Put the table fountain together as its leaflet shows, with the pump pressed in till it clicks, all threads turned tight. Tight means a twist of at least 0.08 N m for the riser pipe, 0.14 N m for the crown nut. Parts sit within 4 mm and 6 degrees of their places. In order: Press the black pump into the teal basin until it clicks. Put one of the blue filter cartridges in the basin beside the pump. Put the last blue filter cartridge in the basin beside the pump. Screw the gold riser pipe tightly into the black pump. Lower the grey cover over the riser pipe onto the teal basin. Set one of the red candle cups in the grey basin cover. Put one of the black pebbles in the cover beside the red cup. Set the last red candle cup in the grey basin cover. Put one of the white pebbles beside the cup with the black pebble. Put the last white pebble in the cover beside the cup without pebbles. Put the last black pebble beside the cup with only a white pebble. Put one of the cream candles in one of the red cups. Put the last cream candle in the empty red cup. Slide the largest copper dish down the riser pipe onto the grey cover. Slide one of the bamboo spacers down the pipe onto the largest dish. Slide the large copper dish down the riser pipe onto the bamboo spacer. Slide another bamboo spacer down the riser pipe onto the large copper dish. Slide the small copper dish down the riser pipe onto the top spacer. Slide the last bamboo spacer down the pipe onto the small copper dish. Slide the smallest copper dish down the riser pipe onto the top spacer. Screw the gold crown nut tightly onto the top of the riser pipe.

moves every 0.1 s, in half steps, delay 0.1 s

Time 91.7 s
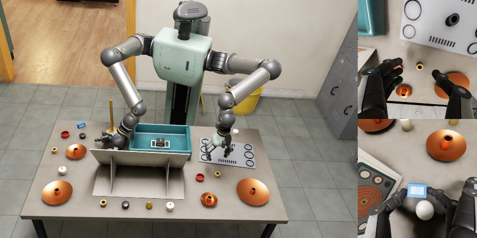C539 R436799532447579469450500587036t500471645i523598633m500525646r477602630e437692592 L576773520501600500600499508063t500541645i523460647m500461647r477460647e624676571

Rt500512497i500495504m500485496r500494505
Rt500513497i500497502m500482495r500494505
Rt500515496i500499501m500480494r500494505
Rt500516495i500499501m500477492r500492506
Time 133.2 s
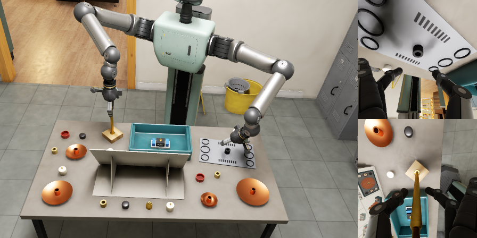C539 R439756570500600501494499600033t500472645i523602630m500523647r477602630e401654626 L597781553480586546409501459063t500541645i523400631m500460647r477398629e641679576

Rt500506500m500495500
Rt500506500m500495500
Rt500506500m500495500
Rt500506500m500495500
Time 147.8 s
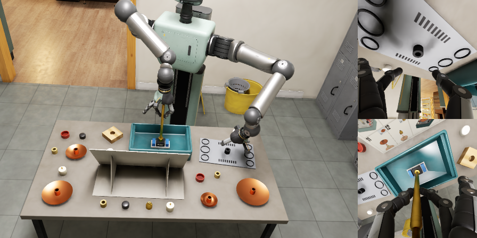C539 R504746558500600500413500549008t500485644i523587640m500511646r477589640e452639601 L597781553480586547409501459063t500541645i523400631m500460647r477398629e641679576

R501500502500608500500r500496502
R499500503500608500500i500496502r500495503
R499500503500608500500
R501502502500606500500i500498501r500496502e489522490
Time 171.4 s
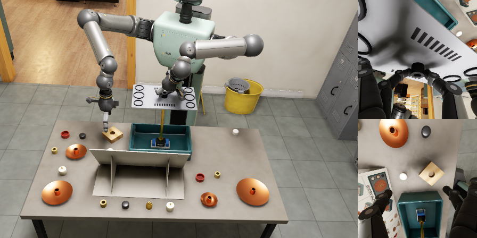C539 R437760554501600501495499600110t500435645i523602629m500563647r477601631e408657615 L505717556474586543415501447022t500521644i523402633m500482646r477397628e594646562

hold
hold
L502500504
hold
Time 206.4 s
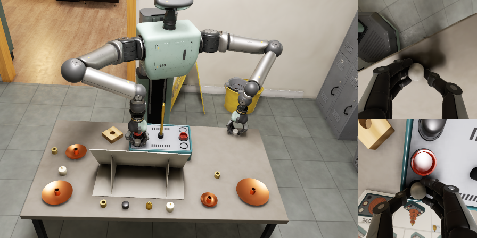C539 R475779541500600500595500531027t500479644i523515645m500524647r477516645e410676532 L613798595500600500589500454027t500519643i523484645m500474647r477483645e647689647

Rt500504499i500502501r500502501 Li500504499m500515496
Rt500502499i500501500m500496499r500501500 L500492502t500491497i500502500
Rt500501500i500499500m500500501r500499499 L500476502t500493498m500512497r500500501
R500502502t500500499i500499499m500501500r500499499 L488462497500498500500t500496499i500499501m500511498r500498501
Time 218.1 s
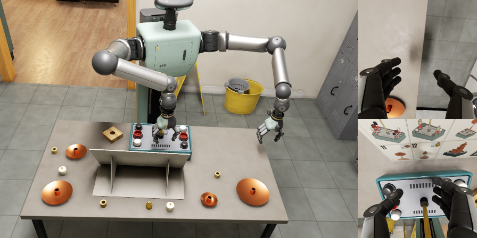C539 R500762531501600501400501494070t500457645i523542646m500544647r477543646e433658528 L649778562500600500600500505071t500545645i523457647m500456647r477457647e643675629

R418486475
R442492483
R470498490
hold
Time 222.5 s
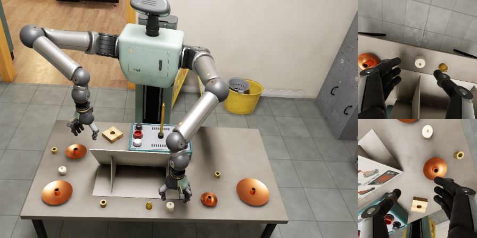C539 R417760527501600501410501543071t500455645i523543646m500544647r477543646e361659565 L523778458501600501400501490071t500545645i523457647m500456647r477457647e557676517

hold
hold
hold
L501526504t500497500i500503500m500503500r500503500
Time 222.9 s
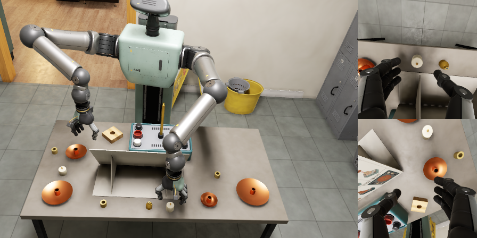C539 R417760527501600501410501543071t500455645i523543646m500544647r477543646e361659565 L522780458501600501400501495071t500545645i523457647m500456647r477457647e556676517

L501548504t500493500i500507500m500507500r500507500
L502554506t500490500i500510500m500510500r500510500
L501546504499500502500t500488500i500511500m500511500r500512500
L501536504t500488500i500512500m500512500r500512500
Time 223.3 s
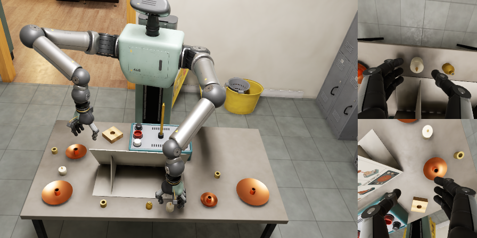C539 R417760527501600501410501543071t500455645i523543646m500544647r477543646e361659565 L522790459501600501400501495054t500537645i523466647m500465647r477466647e556683516

L501530502t500488500i500512500m500512500r500512500
L501520502t500498500i500501500m500501500r500501500
L501514502t500494498i500503499m500503499r500503499
Lt500498500i500502500m500502500r500502500
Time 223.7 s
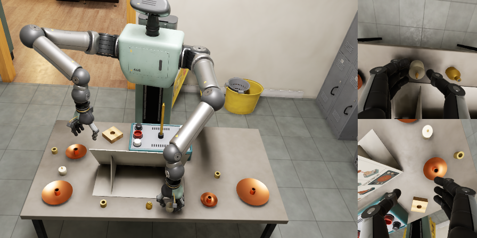C539 R417760527501600501410501543071t500455645i523543646m500544647r477543646e361659565 L522795459500600501400500495038t500528645i523473647m500473647r477474647e555686516

L501502502t500495500i500505500m500505500r500505500
Li500504500m500505500
Lt500496499m500502499
Lt500491497i500504499m500505499r500504499
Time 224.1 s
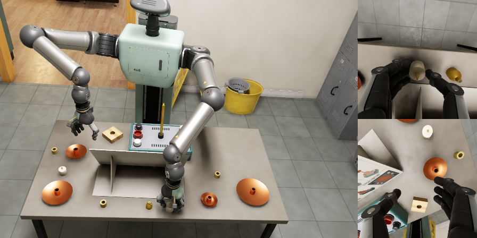C539 R417760527501600501410501543071t500455645i523543646m500544647r477543646e361659565 L522795459500600500400500495032t500525645i523478646m500476647r477478647e555686516

Lt500485495i500506498m500508498r500506498
Li500506498m500509497r500506498
Lt500487496i500506499m500513497r500506499
R498502499 L502498501t500491497i500503499m500515496r500503499
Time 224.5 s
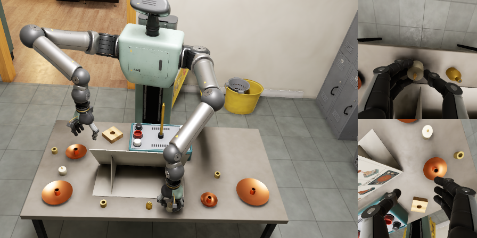C539 R417760527501600501410501543071t500455645i523543646m500544647r477543646e361659565 L522795459500600500400500495029t500520643i523484645m500473647r477484645e555686516

R484504486 L505484503t500493498i500501500m500512497r500501500
R465510470 L509468504t500495499m500511498r500499501
R439522448 L520448505t500497500i500498501m500510498r500497501
R417534428 L536430505t500498500i500497501
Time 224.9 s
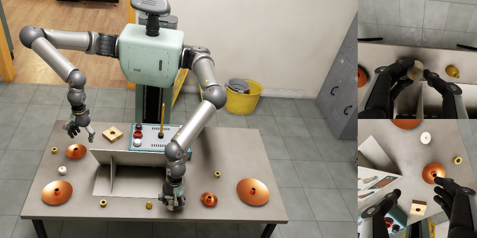C539 R409762520501600501410500543071t500455645i523543646m500544647r477543646e359661566 L524788460500600500400500495030t500520644i523485645m500473647r477485645e559681517

R407540419 L556418508t500499500i500497501m500508498r500497501
R406542417e500538484 L570412517t500499500i500497501r500497501
R406540417e506540476 L581410526t500499500m500506499
R406540417e512546468 L586412536t500499500i500498501
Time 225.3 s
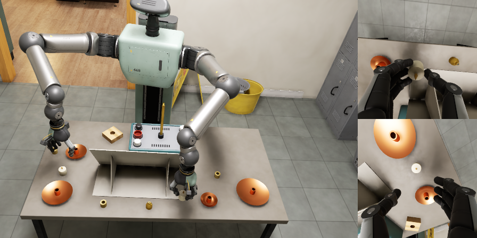C539 R389771502501600502410501543071t500455645i523543646m500544647r477543646e359669562 L539769462500600500400500494031t500523645i523482646m500475647r477481646e573669523

R411538420e520542464 L586418544t500499499r500498500
R419538428 L584424553i500498500m500505499
R438528444 L575428567t500499499m500504499
R457520462e517532477 L559430582501500498500t500498500i500499500m500505499
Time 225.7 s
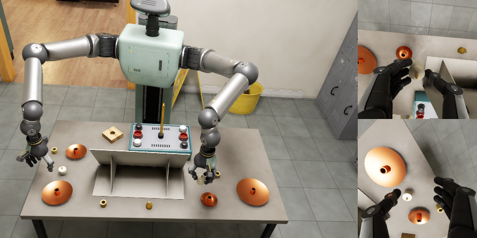C539 R372779487501600502410500543071t500455645i523543646m500544647r477543646e365676554 L556752473500600500400500494031t500524645i523480646m500475647r477480646e591659536

R478512481496500501500 L526444601t500494499i500502500m500507499r500502500
L494458611t500490497i500504499m500509497r500504499e552474563
L465476612t500489497i500505499r500505499e532472550
L445490614t500492498i500503500m500508498r500503500e519480534
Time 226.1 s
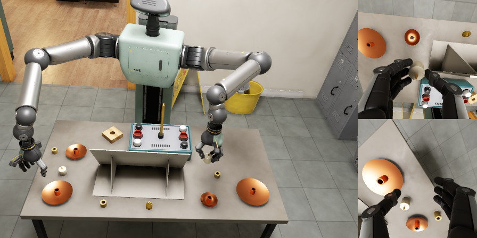C539 R369780485501600501410501543071t500455645i523543646m500544647r477543646e366680553 L556742496500600500400500495029t500522645i523483646m500475647r477483646e603654550

L433500608502500499500t500496499i500499500m500508498r500500501e506490515
L424508598t500498499m500507498r500498500e491490496
L414518582t500499499r500498500e471486475
L405528564t500499500i500498501m500506499r500498500e449484453
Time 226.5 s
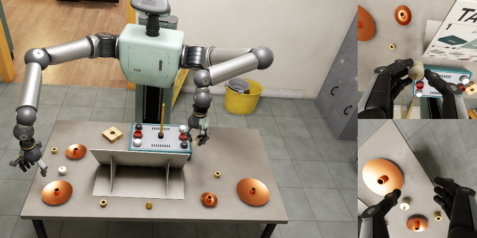C539 R369780485501600501410501543071t500455645i523543646m500544647r477543646e366680553 L540743516501600500400501495030t500523645i523482646m500475647r477482646e602651550

L405540533e431490440
L413548506t500496499i500501500m500508498r500500501
L436546494t500495499i500501500r500501500e442518445
L458538497t500496499m500506499r500501500e463524460
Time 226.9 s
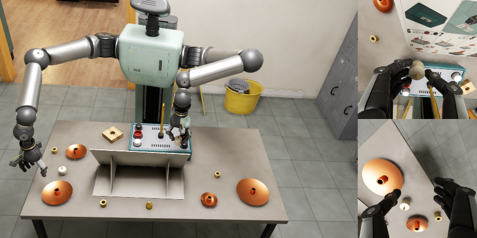C539 R369780484501600501410501543071t500455645i523543646m500544647r477543646e366680553 L522752519501600501400501495030t500524645i523482646m500476647r477482646e587651537

L480522501t500497499i500499500m500505499r500499500
hold
L500502500t500498499m500505499
Li500499500m500504499
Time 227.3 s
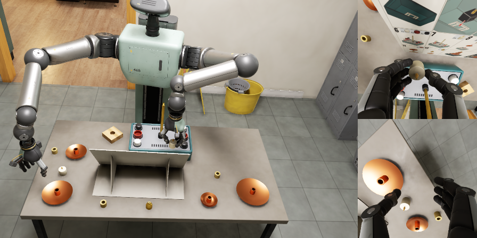C539 R369780485501600501410501543071t500455645i523543646m500544647r477543646e366680553 L519755519500600501400500494031t500524645i523481646m500476647r477481646e585653535

L501502502 B499500501
Lt500496499m500506499 B491499507
Lt500494499i500502500m500507499r500501500 B476498517
Lt500493498i500502499m500507498r500502499 B461496528
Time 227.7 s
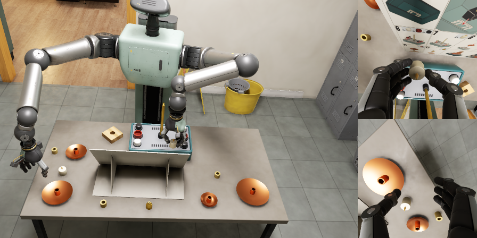C539 R372781485501600501409501541071t500455645i523543646m500544647r477543646e367680554 L521755523500600501400501492030t500524645i523481646m500476647r477481646e587653541

B451494536
L502498508498500500500t500496499m500506498r500500499 B447494539
L500502500t500497499i500499500r500499500 B451495536
L499504496 B461496529
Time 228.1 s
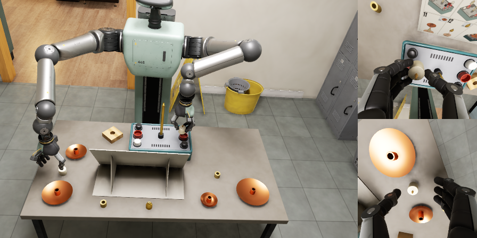C539 R390780498501600500405501530071t500455645i523543646m500544647r477543646e375680563 L533754554500600500402500480030t500523645i523482646m500475647r477482646e596653575

Lm500508498 B475497519
Lt500495499i500501500r500501500
Lt500493498m500509498
hold
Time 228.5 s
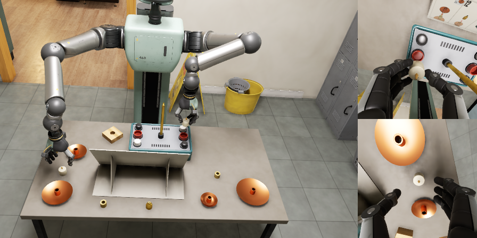C539 R392780499501600501404501528071t500455645i523543646m500544647r477543646e378680566 L535755558500600501402500478030t500523645i523483646m500475647r477482646e597653585

Lt500494498m500507498
Lt500495499
Lt500496499i500499500
Lr500499500
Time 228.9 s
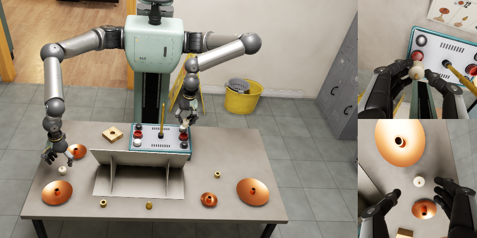C539 R392780500501600501404501528071t500455645i523543646m500544647r477543646e378680566 L535755558500600500402500478030t500523645i523483646m500475647r477483646e597653584

Lt500497499
hold
Lt500496499m500508498
R500496502500498500500 L500504502500502500500t500494499i500501500r500501500
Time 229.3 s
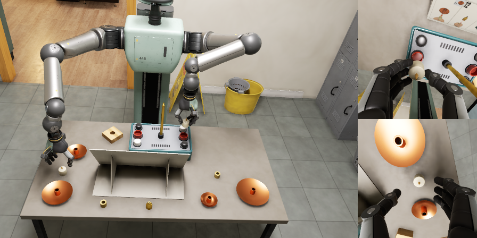C539 R392780500501600501404501528071t500455645i523543646m500544647r477543646e378680566 L535755558500600500402500478030t500523645i523482646m500475647r477482646e597653585

R500486504500494500500 L498514502500506500500t500493498m500509498
R501482506500490502500 L498528504500512500500
R501496506500490502500 L498548504500522500500t500495499m500507498
R502510504500492500500 L498558504500524500500t500496499i500499500
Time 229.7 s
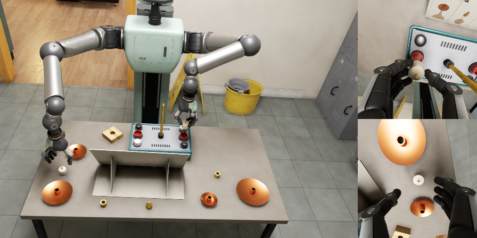C539 R392778500500600501402500521071t500455645i523543646m500544647r477543646e377678567 L534762559500600501400501490030t500523645i523483646m500475647r477483646e596656582

R502512502500496500500 L500554502498516500500t500497499r500499500
L500536500498506502500m500506499
L500518502t500497500
L500506502t500496499m500507498
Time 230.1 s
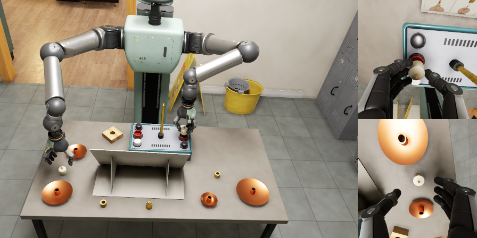C539 R393779500500600501402500520071t500455645i523543646m500544647r477543646e378678566 L534769559500600500400500495030t500523645i523482646m500475647r477482646e596661579

Lm500508498
Lm500507498
R498508502t500503500i500497500m500498500r500497500 Lm500506499
R498530502t500506500i500494500m500494500r500494500 L502506502t500497499
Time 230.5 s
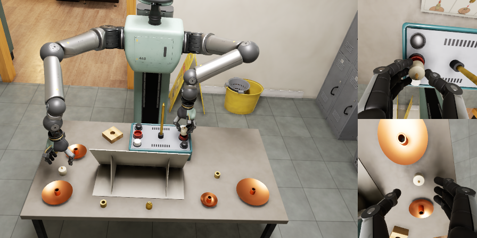C539 R392780500500600501402500520071t500455645i523543646m500544647r477543646e378679566 L534769559500600500400500495030t500523645i523482646m500476647r477482646e596661579

R496548502t500510500i500491500m500491500r500491500 L504510500
R496552502t500511500i500489500m500489500r500489500 L504514500500500498500
R496544500498500500500t500512500i500488500m500488500r500488500 L502514502
R498536502t500512500i500488500m500488500r500488500 L500514502
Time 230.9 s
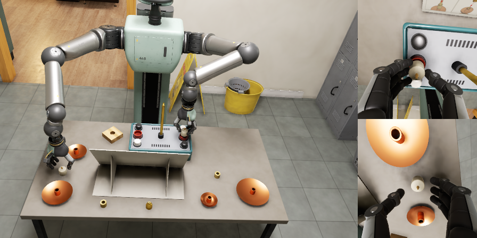C539 R392790500500600501402500520049t500466645i523532646m500533647r477532646e379684565 L535771558501600500400501495030t500524645i523482646m500476647r477482646e595663578

R498528502t500511500i500489500m500488500r500489500 L500512502
R500518502t500504499i500498500m500498499r500499500
R500512502t500501500i500500501m500499500r500500501
Ri500498500m500499500r500498500
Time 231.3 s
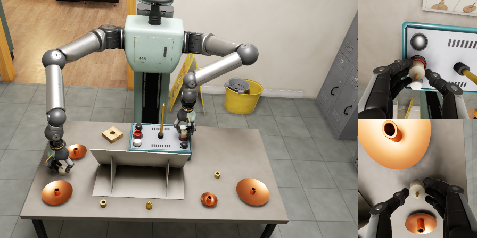C539 R391794500500600501402500520034t500474645i523524647m500525646r477525647e379687565 L535773558501600500400501495030t500524645i523482646m500476647r477482646e595664578

Rt500505499m500497499
Rt500511497i500494498m500494498r500494498
Rt500517495i500492498m500491498r500492498
Rt500514495i500494498r500494498
